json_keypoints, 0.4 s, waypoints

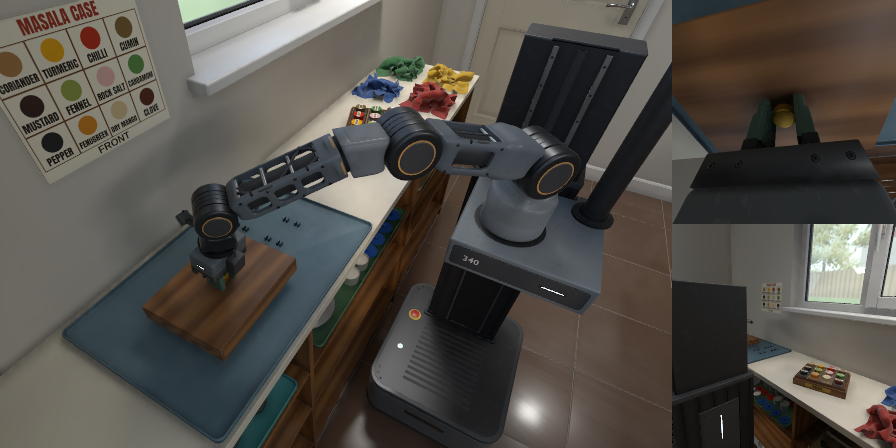R 504 -477 90, 0 -15 -99, -100 -2 0, 25. Base. Camera 827 -52 703, -64 -34 -69, -48 88 2
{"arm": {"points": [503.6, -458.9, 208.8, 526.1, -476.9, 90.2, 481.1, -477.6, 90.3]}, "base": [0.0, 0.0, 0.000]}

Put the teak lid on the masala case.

{"arm": {"points": [451.2, -461.2, 252.8, 469.2, -478.7, 134.1, 433.8, -479.4, 134.2]}, "base": [-0.1, 0.0, 0.000]}
